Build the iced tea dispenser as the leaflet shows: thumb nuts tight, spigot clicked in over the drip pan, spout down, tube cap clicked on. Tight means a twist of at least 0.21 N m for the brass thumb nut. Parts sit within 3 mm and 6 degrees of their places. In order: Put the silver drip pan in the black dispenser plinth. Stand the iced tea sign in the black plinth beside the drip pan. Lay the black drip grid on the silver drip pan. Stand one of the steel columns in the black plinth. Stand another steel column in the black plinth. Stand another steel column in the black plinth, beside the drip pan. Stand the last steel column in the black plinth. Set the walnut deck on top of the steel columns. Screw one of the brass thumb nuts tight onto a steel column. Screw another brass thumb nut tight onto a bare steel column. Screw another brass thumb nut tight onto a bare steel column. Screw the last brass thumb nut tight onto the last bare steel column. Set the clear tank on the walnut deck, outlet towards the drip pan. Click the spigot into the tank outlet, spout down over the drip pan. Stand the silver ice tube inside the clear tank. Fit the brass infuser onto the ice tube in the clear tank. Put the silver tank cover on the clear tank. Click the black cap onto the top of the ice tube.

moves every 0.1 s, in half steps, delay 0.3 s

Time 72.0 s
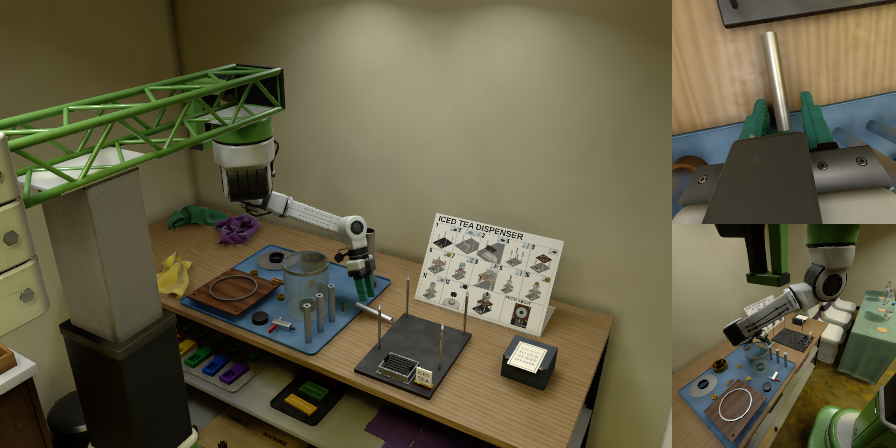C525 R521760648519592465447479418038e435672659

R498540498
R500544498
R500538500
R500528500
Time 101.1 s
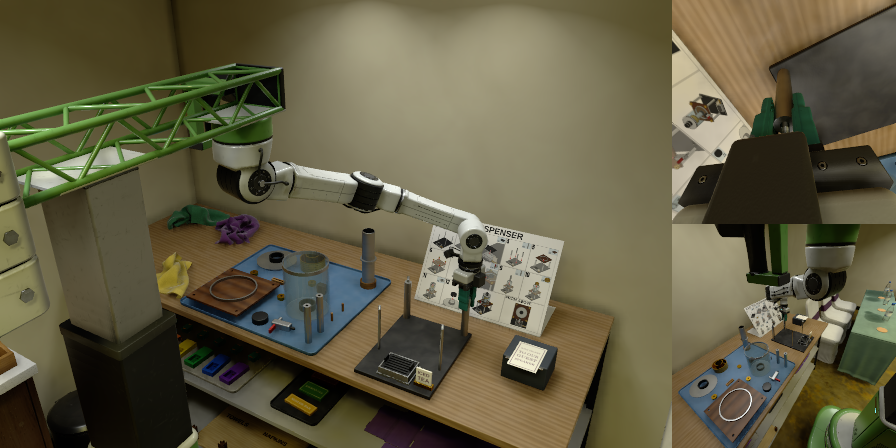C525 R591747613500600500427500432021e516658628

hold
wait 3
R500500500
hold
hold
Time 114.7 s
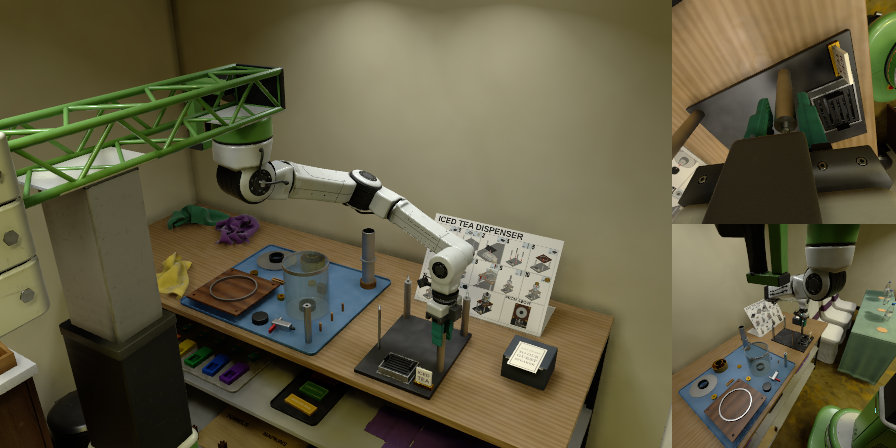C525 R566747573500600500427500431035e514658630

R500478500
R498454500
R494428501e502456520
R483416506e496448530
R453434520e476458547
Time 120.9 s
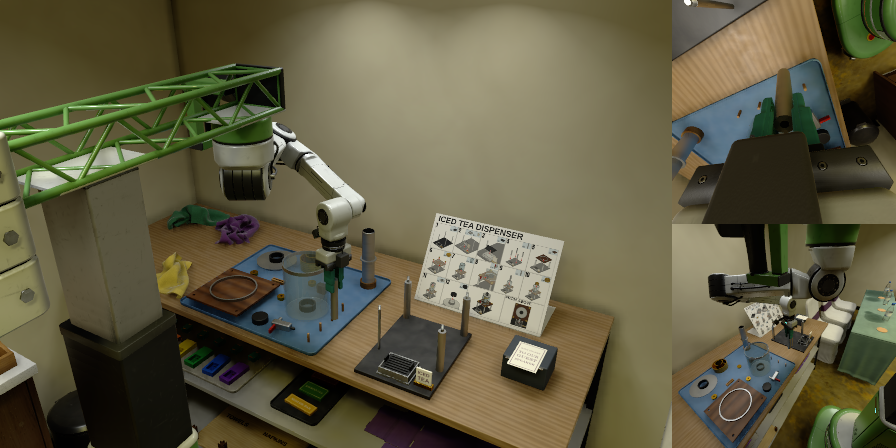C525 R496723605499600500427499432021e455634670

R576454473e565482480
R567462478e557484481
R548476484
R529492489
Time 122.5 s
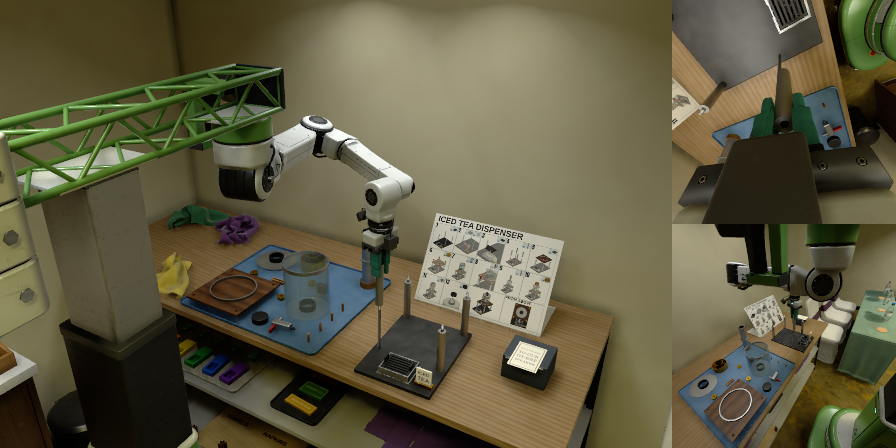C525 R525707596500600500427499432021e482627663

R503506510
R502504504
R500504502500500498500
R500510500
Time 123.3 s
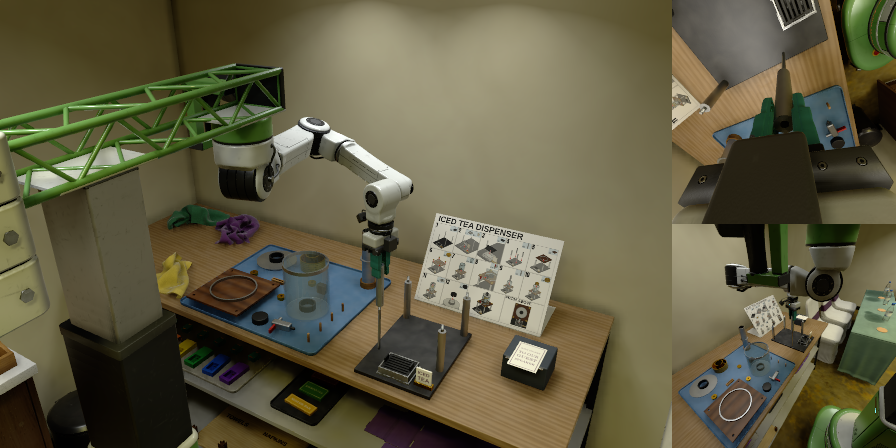C525 R526709598500600500427500432021e480629664

R498510500
hold
hold
R500506500
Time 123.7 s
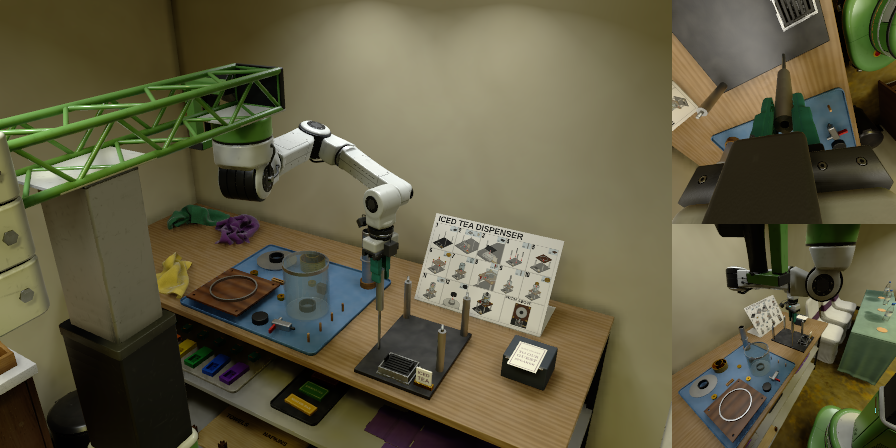C525 R526713598500600500427500432021e480631664

R502502502e500496502
R500500502e500496500
Re500498500
R498500502
R496500500
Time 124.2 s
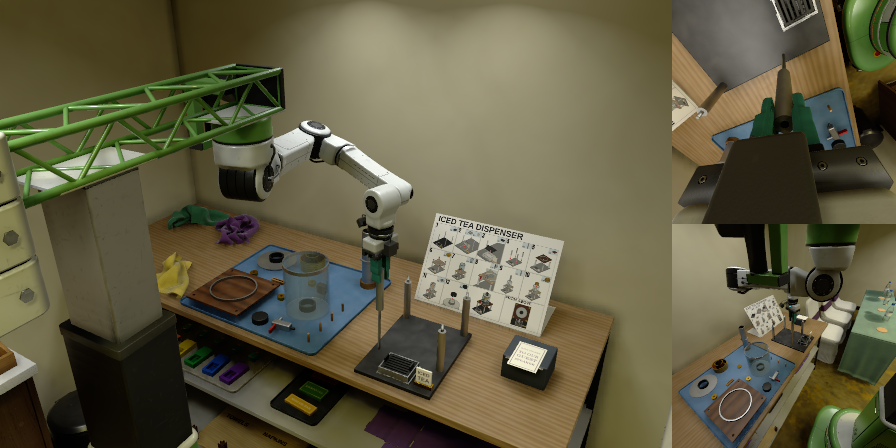C525 R526713598500600499427500432021e480631664

hold
R498500498
R500500498
R502500496
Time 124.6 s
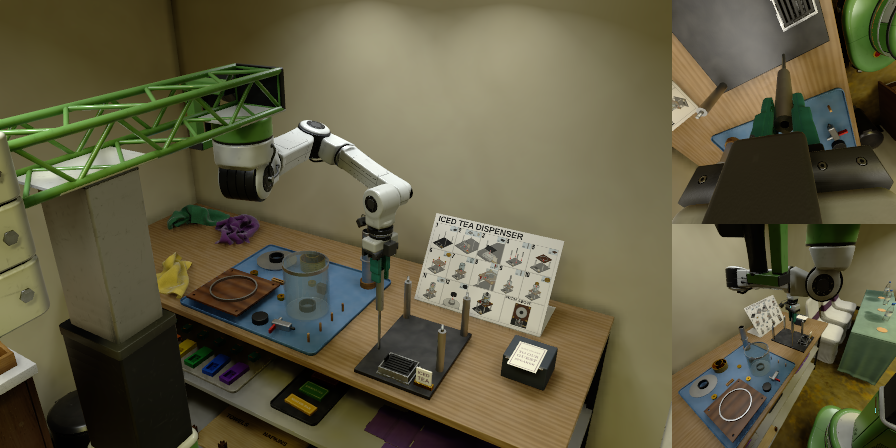C525 R526713599501600499427500432021e479631664

R502500498
R502502500
R500504502
R500506502
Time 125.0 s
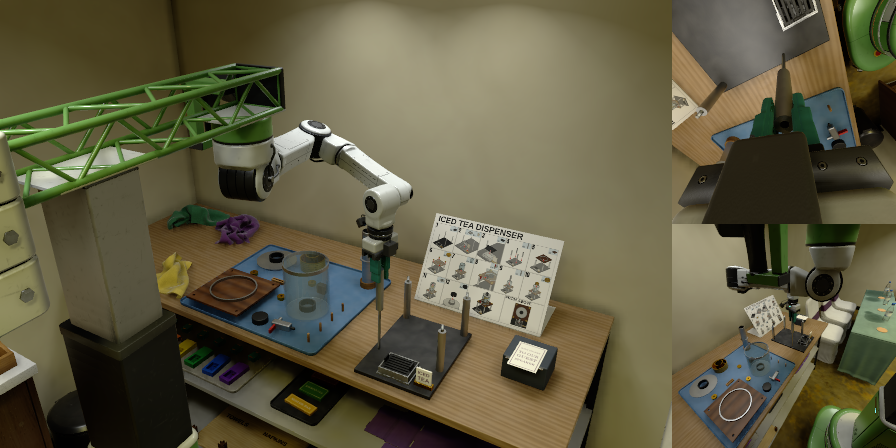C525 R526713598500600500427500432021e480631663

R500506500
hold
hold
hold
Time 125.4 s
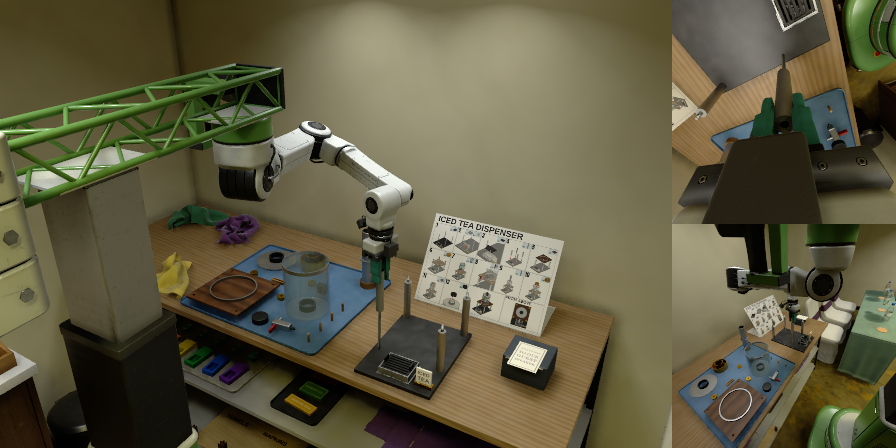C525 R526714598500600499427500432021e480632663

R498518500
R498540500e502522498
R500566500e505540495
R500580500e507548491
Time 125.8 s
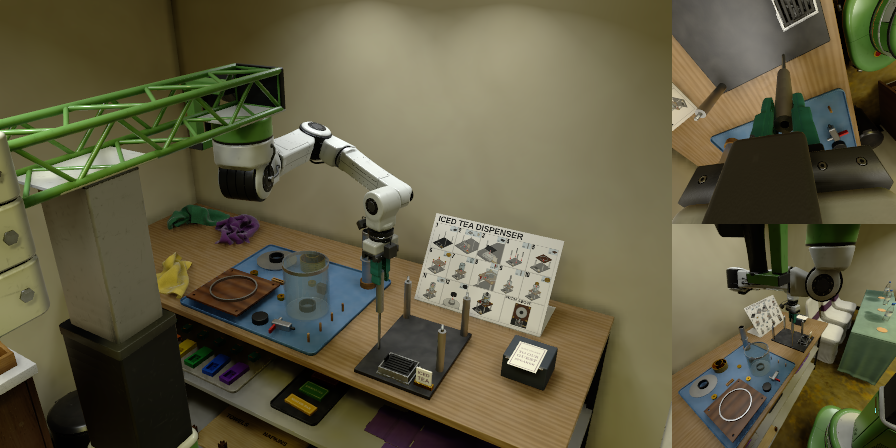C525 R526714598500600500427500432021e480632663

R500590500e505554491
R500588500e503556488
R500578500e501552488
R500564500e501542488
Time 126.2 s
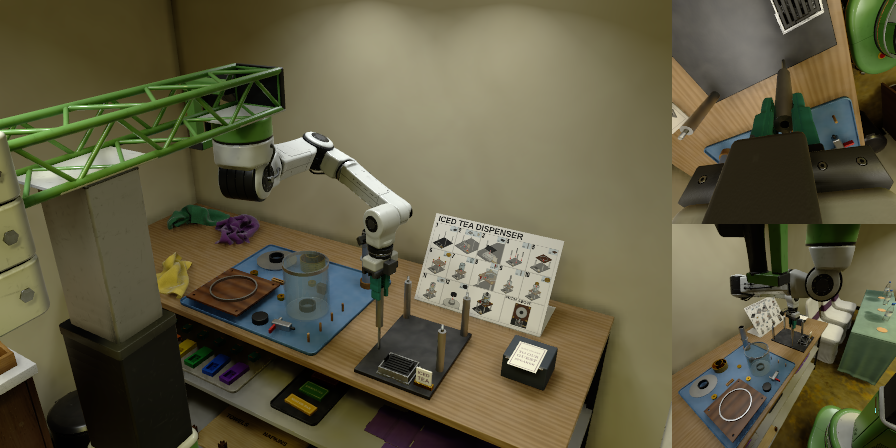C525 R526729598500600499427500432021e481640662

R500546502e501526492
R500528502e501516494
R500512502e500506498
hold
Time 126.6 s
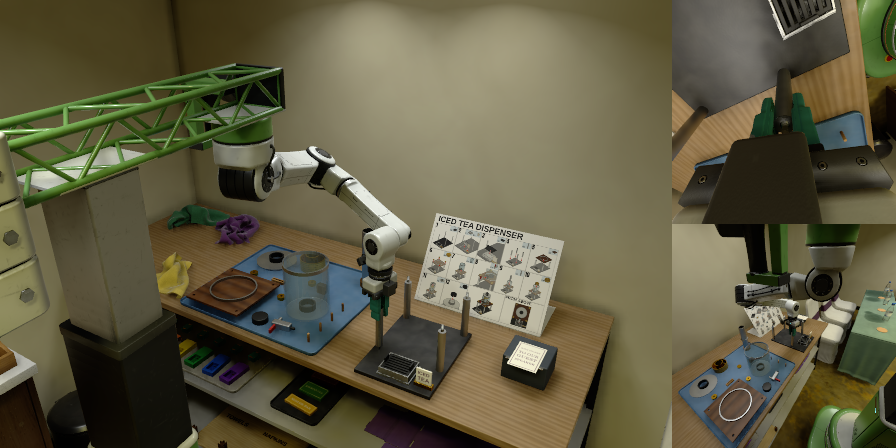C525 R526745598500600500427500432021e482650660

hold
hold
R500502502500500500515
hold
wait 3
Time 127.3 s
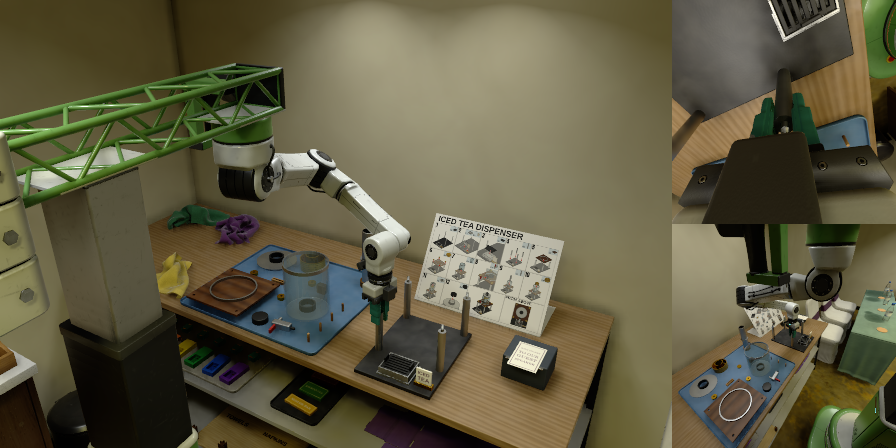C525 R526747598500600500427500432021e482652659

hold
hold
hold
hold
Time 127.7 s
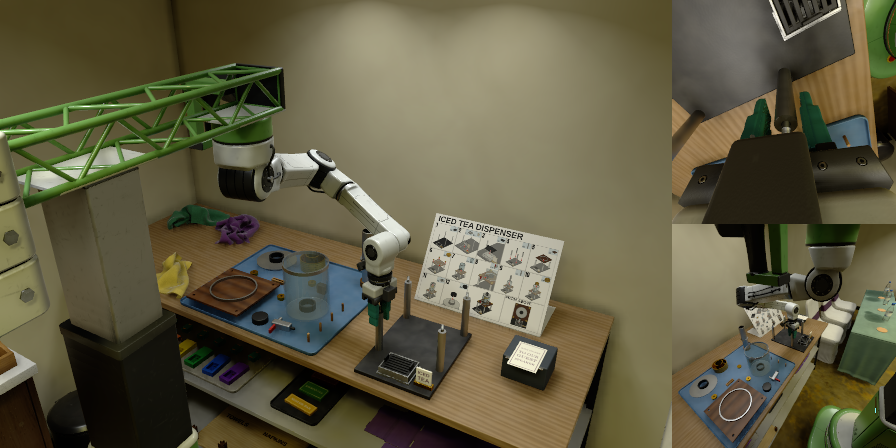C525 R526747599500600500427500432036e482652659

hold
R500476498
R498450500
R490424503
R481418506500498500500
R485444504e474486515
R494478501e467536506
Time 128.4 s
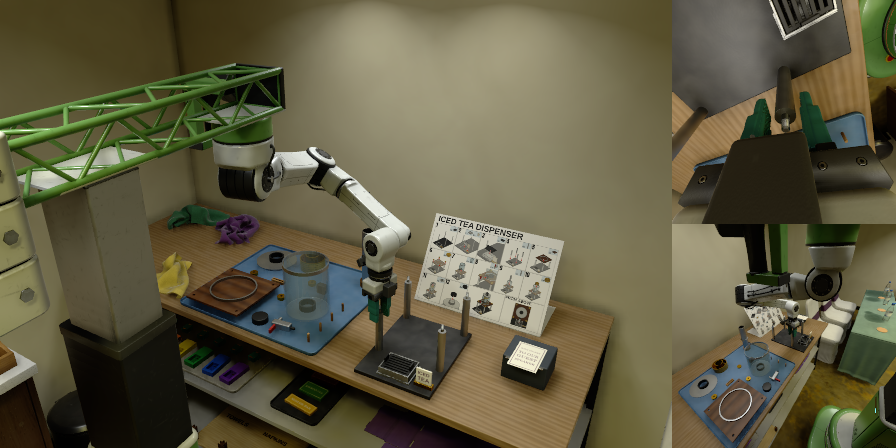C525 R526743598500600500427500432036e482650660

Re464566498
Re463572493
Re463574487
Re464572483
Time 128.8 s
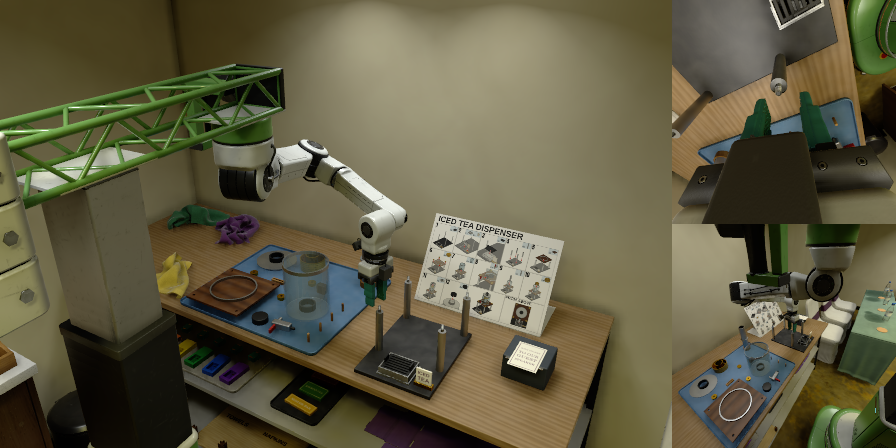C525 R523731599501600500427500432036e476647663

Re466570480
Re469570476
R488498503500500500485e460560479
R448494516500498500500e432530500
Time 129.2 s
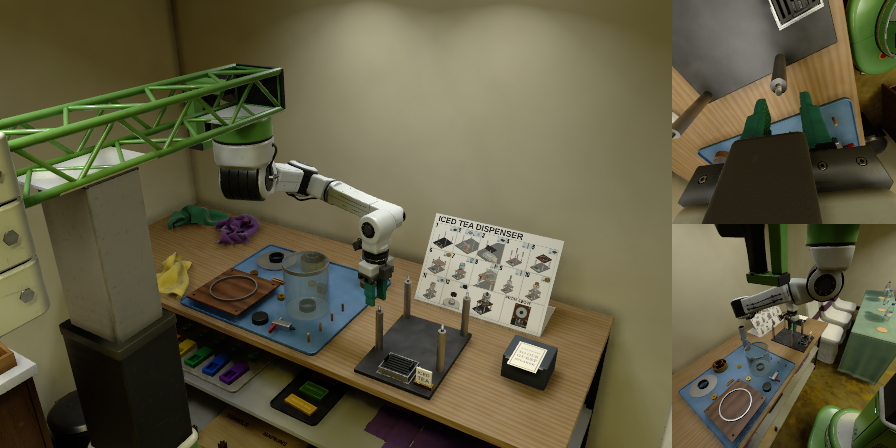C525 R523731599500600499427500431036e466666660

R408492527500496500500
R389494533500494500500
R389496533500494502500
R389498533500496502500
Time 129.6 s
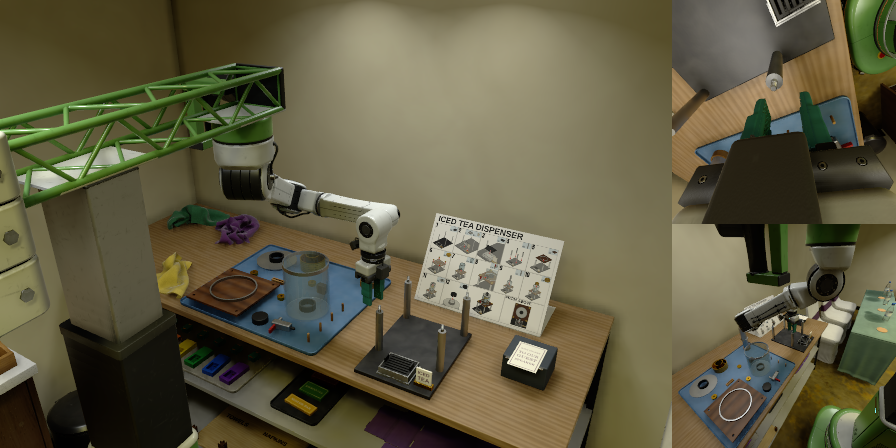C525 R519731600500600499428500431036e458673658

R387498533500496502500
R387500533500494502500
R389500533e352452474
R389500535500496502500
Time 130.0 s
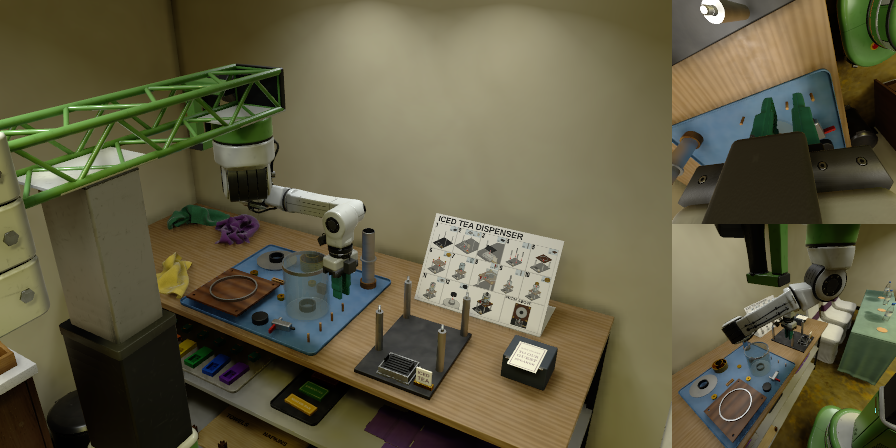C525 R496730607501600499430500428021e432669661

R392502541500494500500
R397506550500494500500
R402510559500494500500e383422431
R411516570e393448416
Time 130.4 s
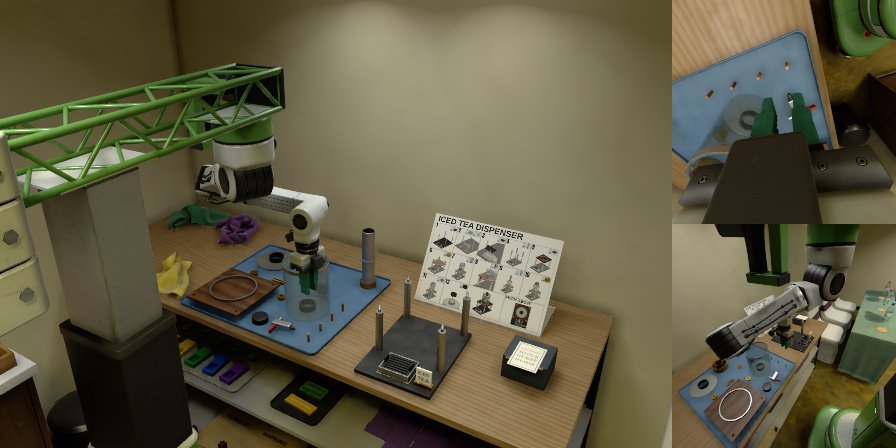C525 R473730614500600499433500426021e402659656

R420520579500496500500e406476408
R429524588502494500500e435486426
R438526593502494500500e463484455
R450530599500496500500e486486484
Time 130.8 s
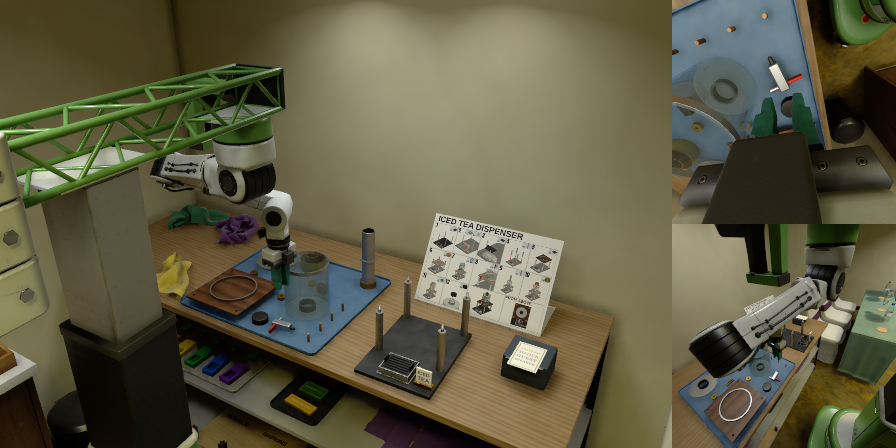C525 R452732626500600499435500424021e376644641

R455532601500496500500e498494498
R459532604502494500500
R459532604502494500500
R459534602
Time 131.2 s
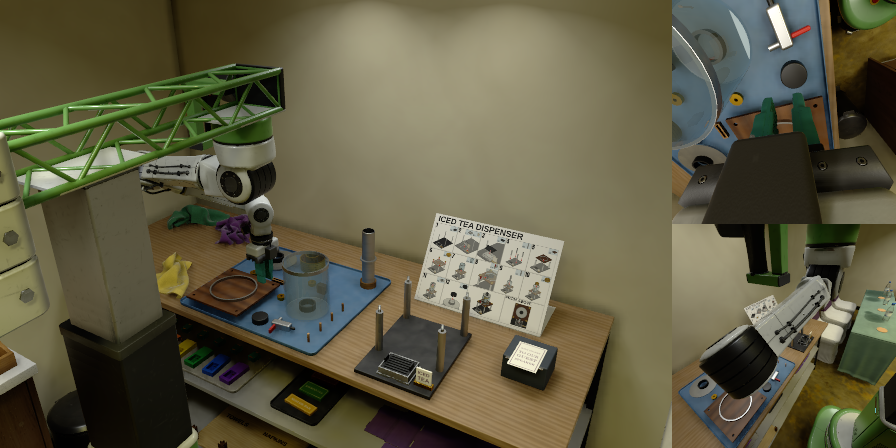C525 R439738645500600499438500421021e367640631

R459534602500496500500
R461534602502494500500
R462534600502494500500
R465534592502494500500
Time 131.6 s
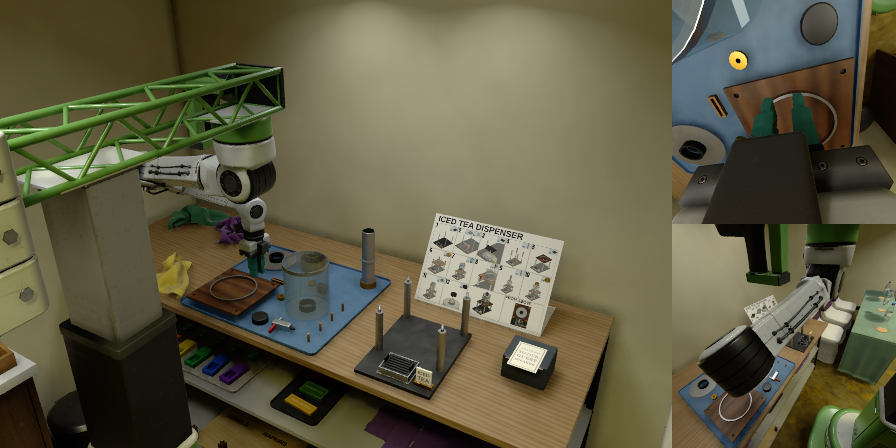C525 R430745666500600499441499419021e369642632

R468532579
R480526552
R489520527
R496512514
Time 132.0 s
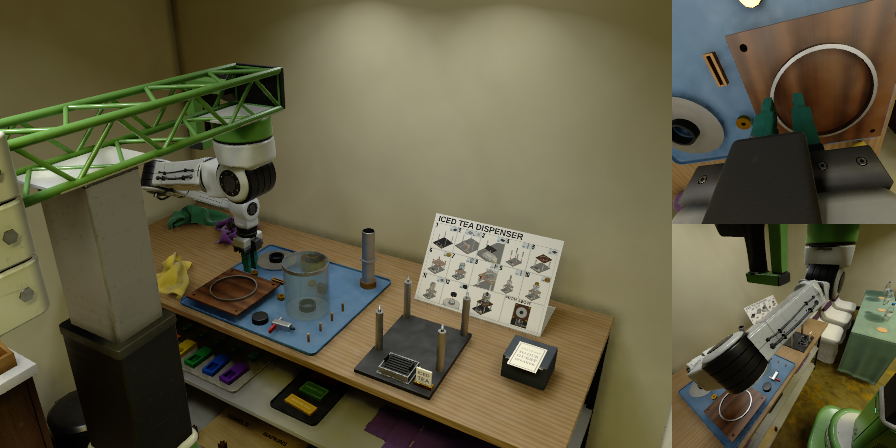C525 R422752687500600499444500417021e374649636

R497506508
R500502504500498500500
hold
hold
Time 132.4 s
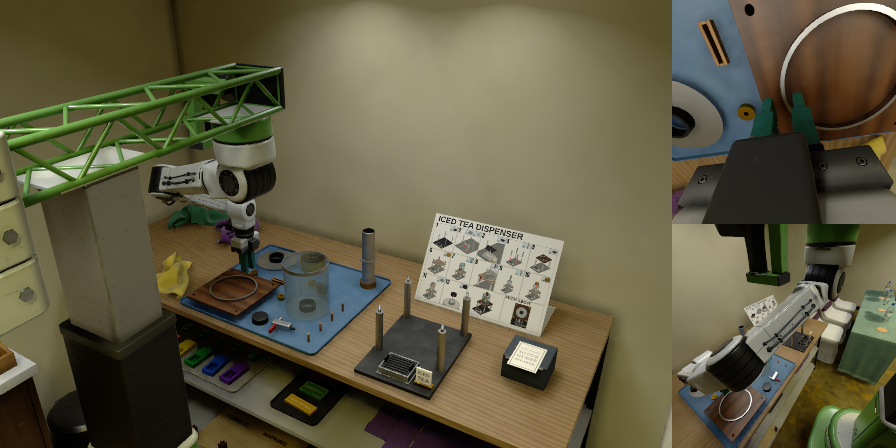C525 R418757694500600500445500417021e377653639

R498522498e506510503
R498542496e512522503
R500550496
R498540498
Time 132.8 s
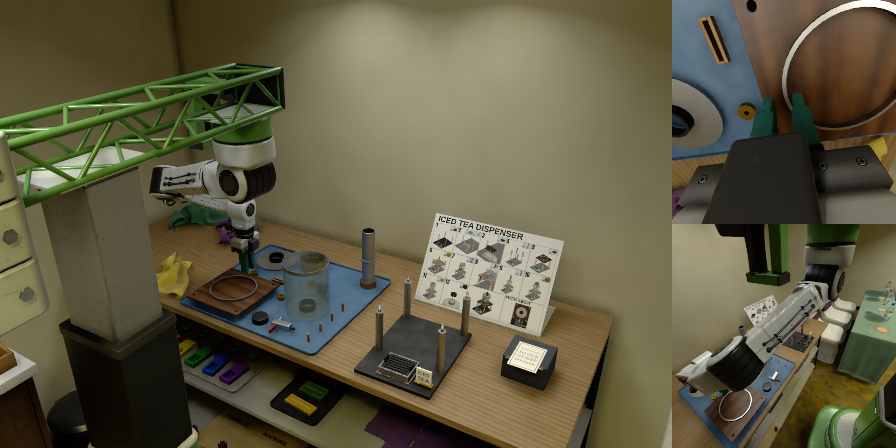C525 R418757695500600500446500416021e377654639

R498524500
hold
hold
R500500500502502500479
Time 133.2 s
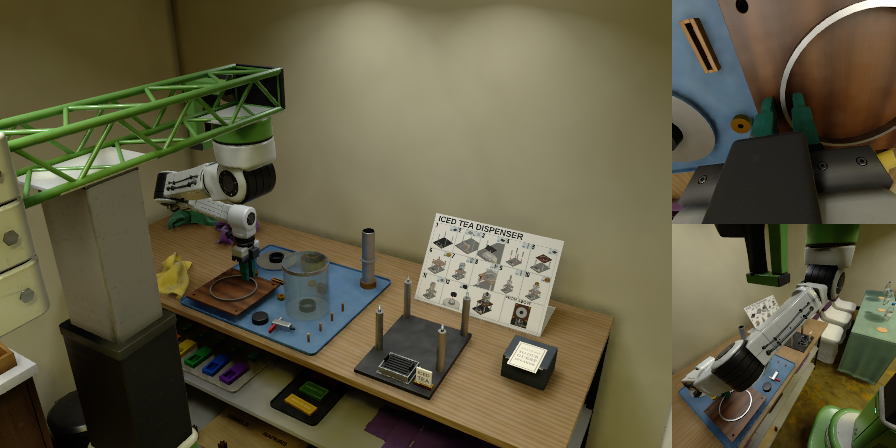C525 R418766694500600499445500416021e380659639

hold
R500500500500500500500
hold
hold
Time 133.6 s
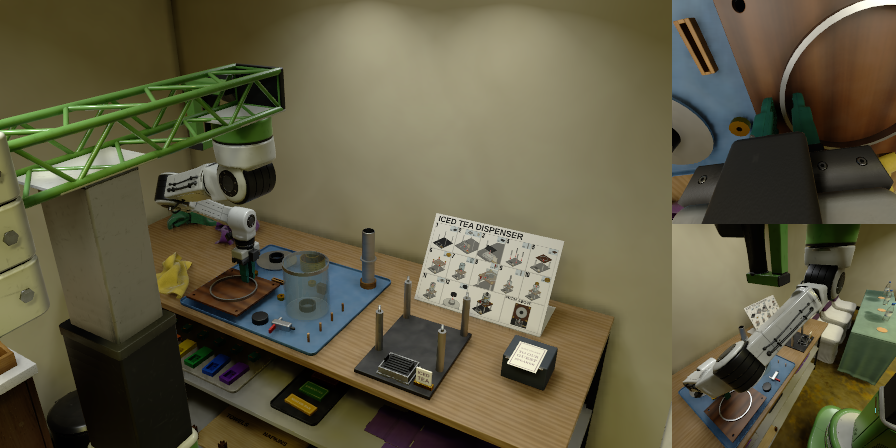C525 R418767694500600500445500417021e380660639

hold
hold
hold
hold
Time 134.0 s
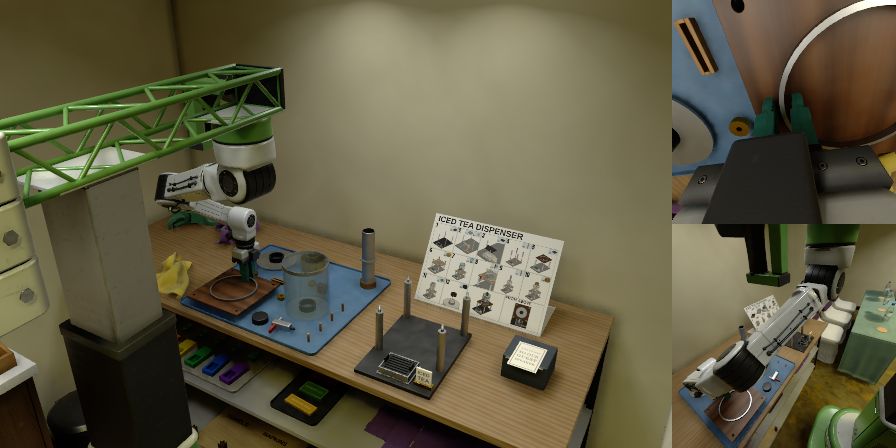C525 R418767694500600500445500416014e380660639

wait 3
R500478498
R500452498
R498418500e477442503
R500396500498500502500
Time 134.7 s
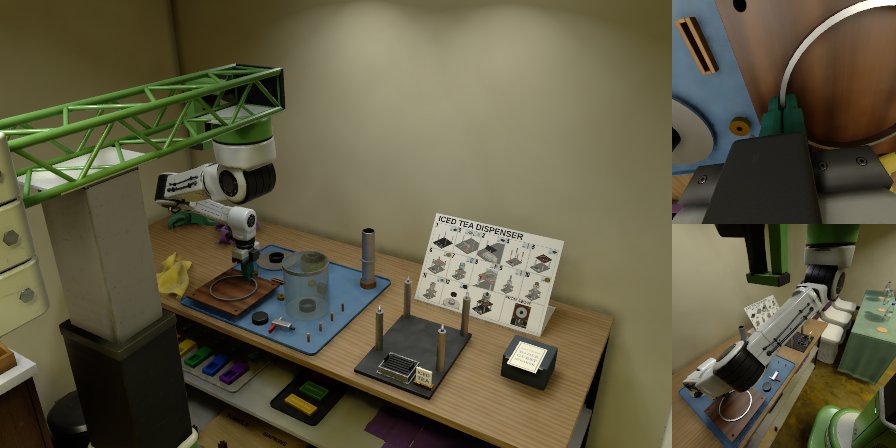C525 R418767695500600500445500416006e380660639

R506384497
R515386492496500502500e479442493
R530392484e481458490
R548402474e487478490
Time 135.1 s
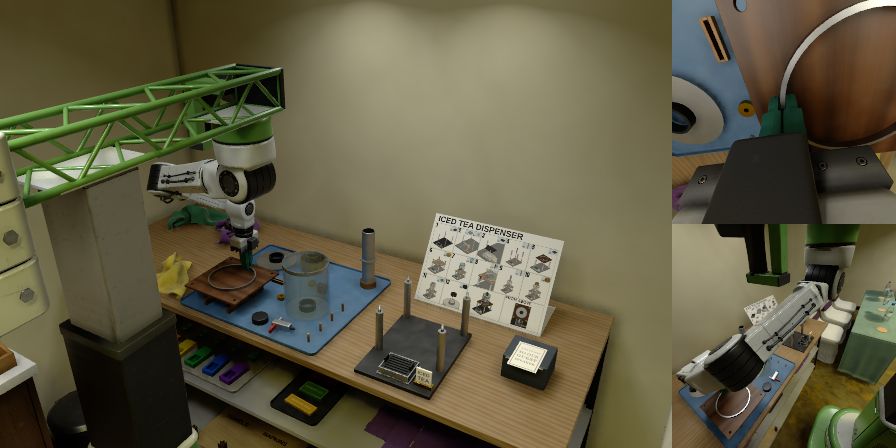C525 R418749694500600501445501416006e374646638

R567422462e498492500
R582442454498500502500e511512509
R593466449e522520521
R597480447e534514534
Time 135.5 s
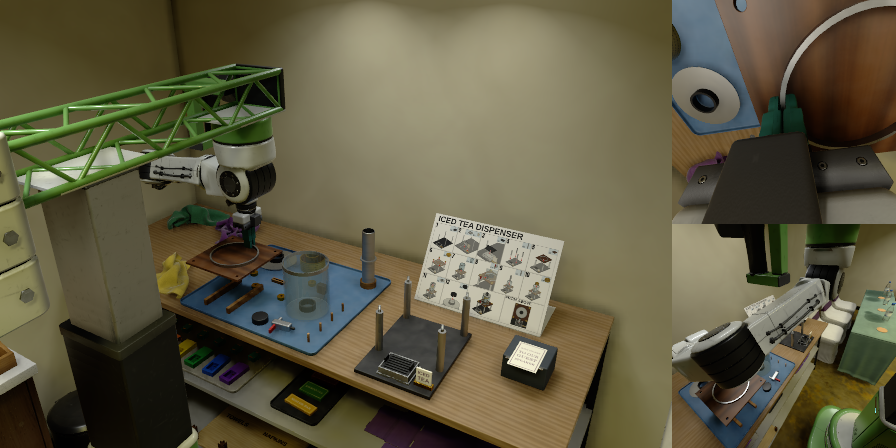C525 R424730691500600500445500416006e371641636

R599492446e543508544
R600496444496500502500
R600498444
R600496444
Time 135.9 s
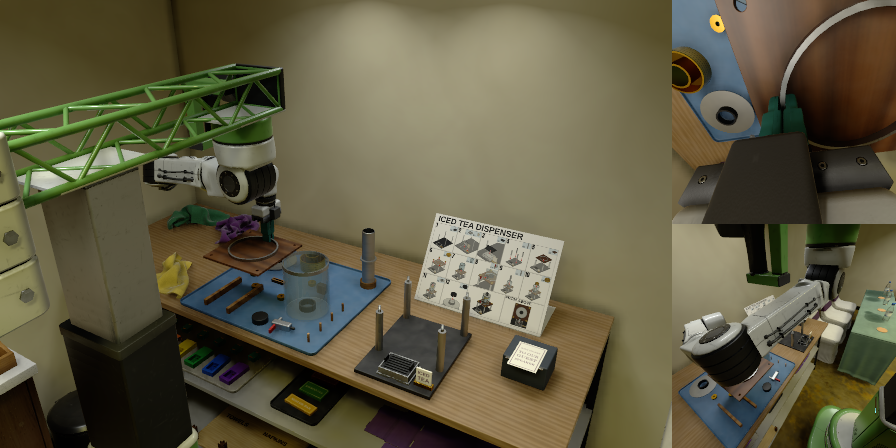C525 R442722682499600500446500416006e375643639

R599496446
R599498446498500502500e579518550
R600498444496500502500e589516549
R600498444e595518546
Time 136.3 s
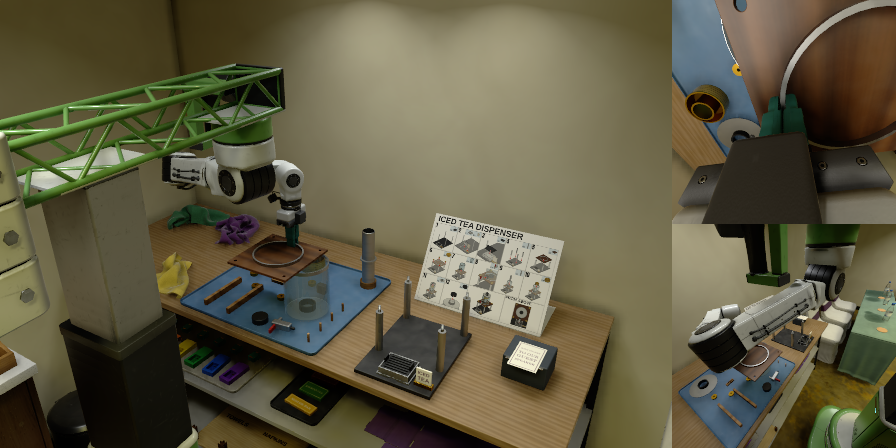C525 R466722669499600499446499416006e389648652

R600496444e600518540
R600496444
R597496445
R599498446498500502500
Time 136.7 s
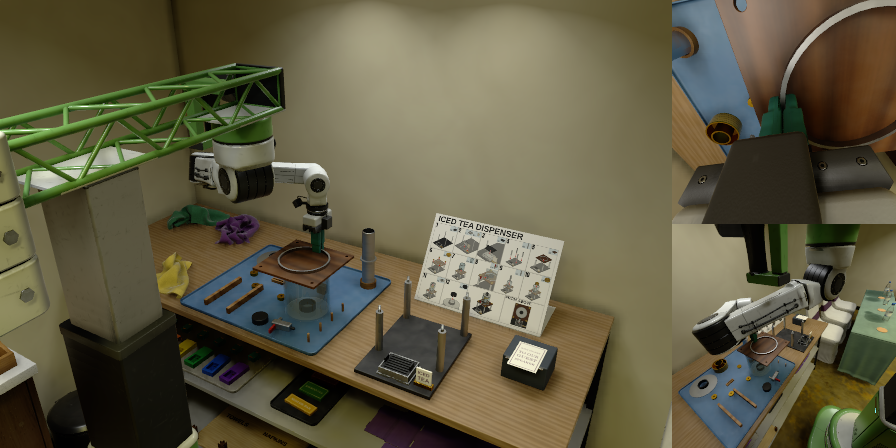C525 R484722659499600498447498416006e403651659

R599498446
R600498444e616512508
R598496443e615508502
R599496446e614510494
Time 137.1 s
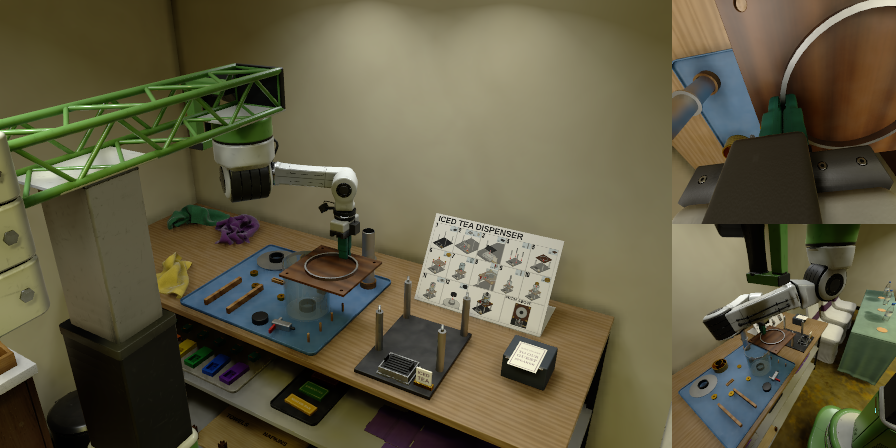C525 R505722648498600498447498415006e425655665

R599498446496500502500e612506488
R600498444
R600498444
R597500445
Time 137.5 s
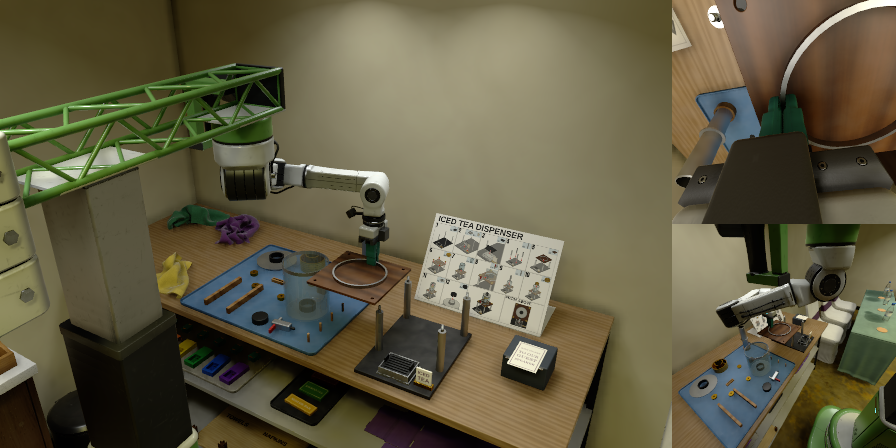C525 R526722637498600498447497415006e449658666

R591500451
R580504455498500500500e583498464
R556508467
R532508482
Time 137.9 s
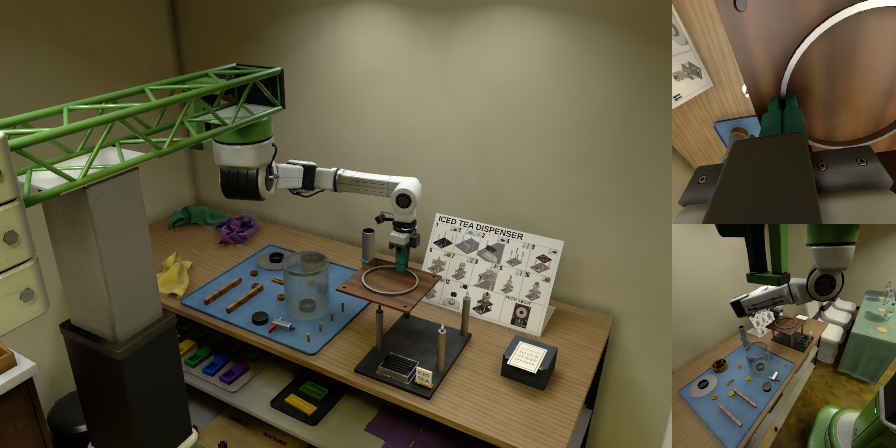C525 R547723626497600497447496415006e473659661

R515504492
R508502497
hold
hold
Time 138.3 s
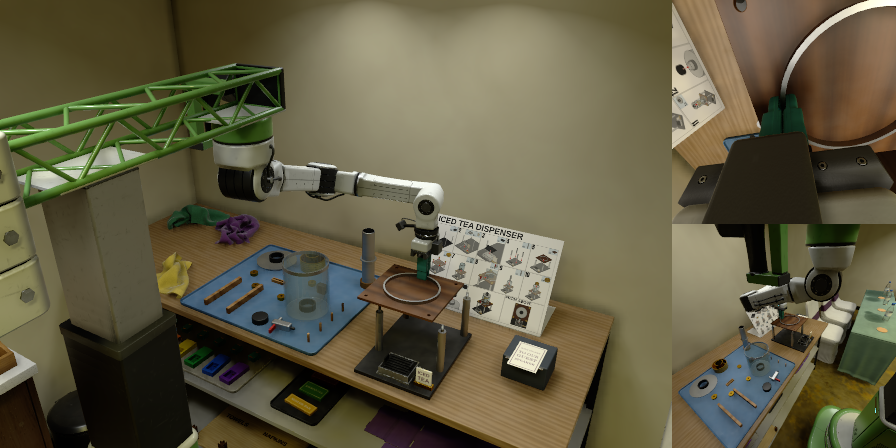C525 R560725619498600497447496415006e486659655

hold
hold
R500496498498500502500
R498496500
hold
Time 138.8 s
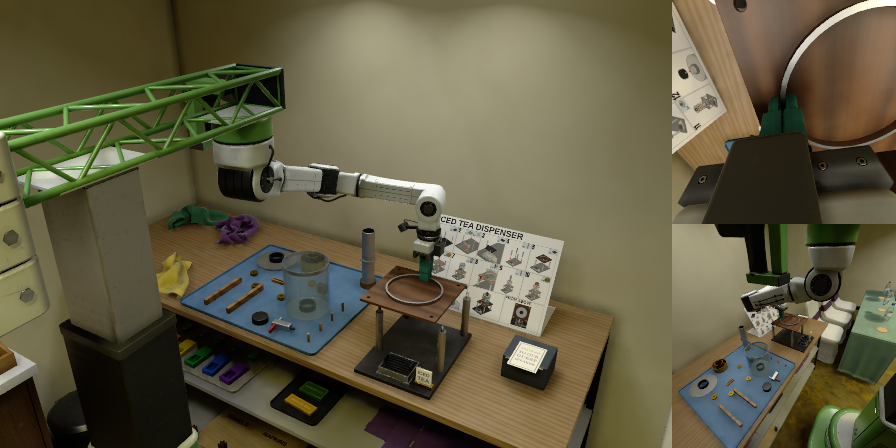C525 R561725619498600497447496415006e487659654

hold
hold
R515506506
R533514512500498500500
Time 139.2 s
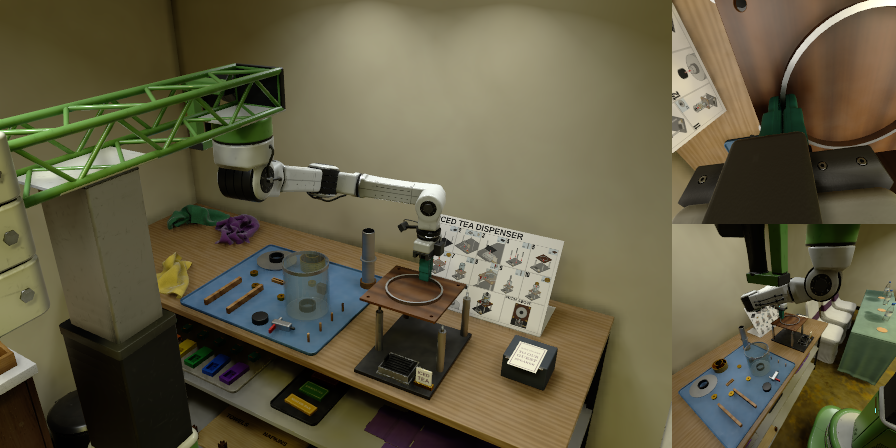C525 R561725619498600497447496415006e487659654

R537518515
R529516512
R519514508
R512510503
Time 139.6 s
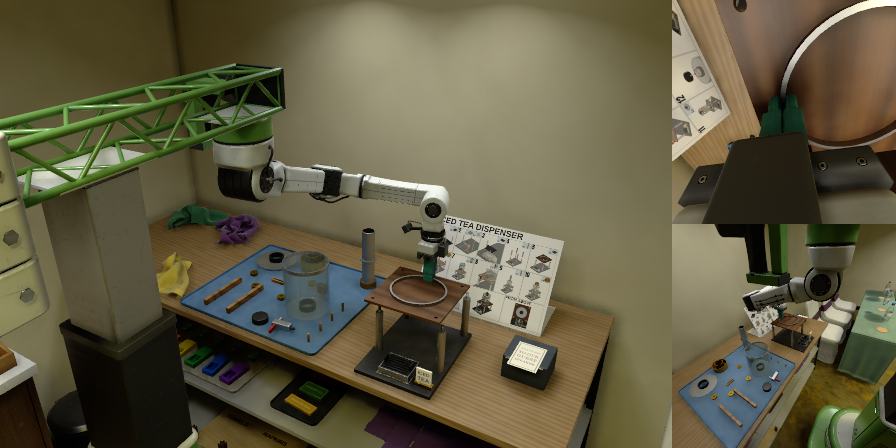C525 R565727621498600497448496415006e489660652

R504506502
R500504500500498500500
R500508500
R500512498498500500500
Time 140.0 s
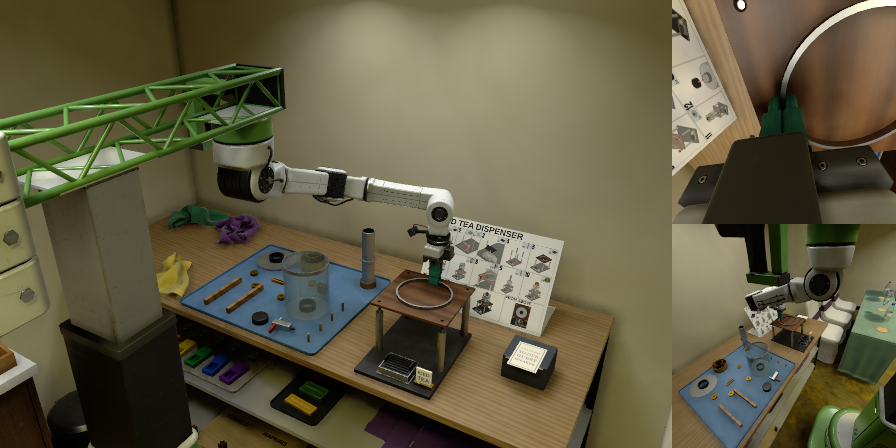C525 R569731622498600497448497415006e492661650

R498510500
R498504500
hold
R500498498
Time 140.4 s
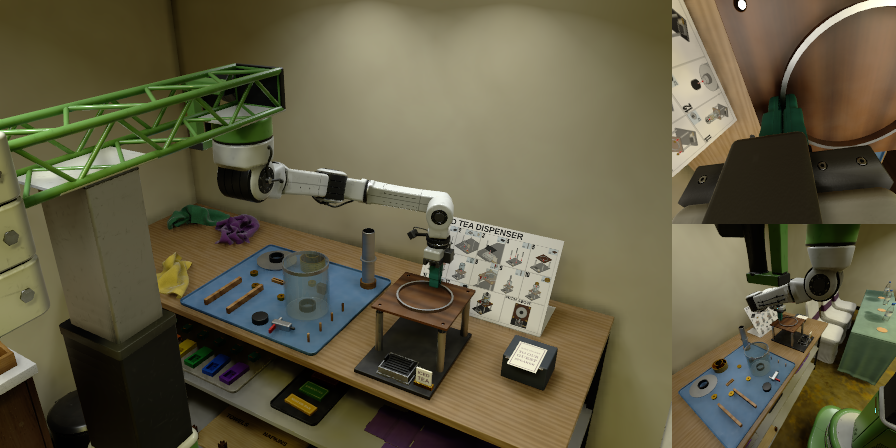C525 R569733622499600498448498415006e492662649

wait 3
R498496500
R498498500
R498506500
R498514498
R498514498
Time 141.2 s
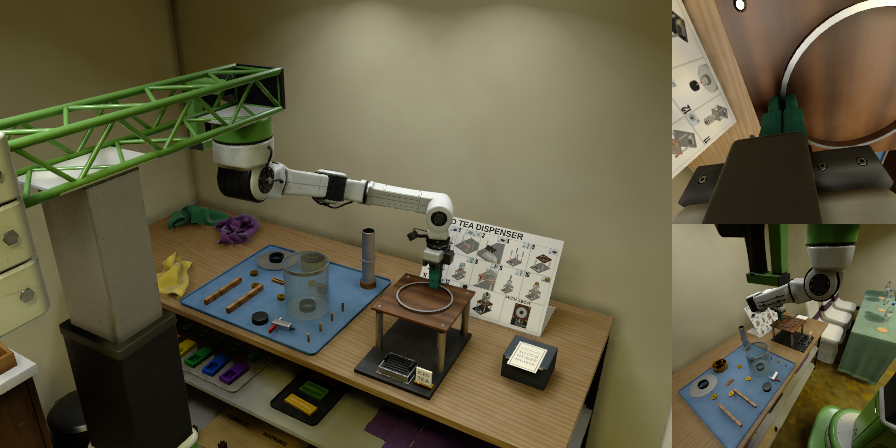C525 R569734622499600498448498415006e492663649

R500508500
hold
hold
hold
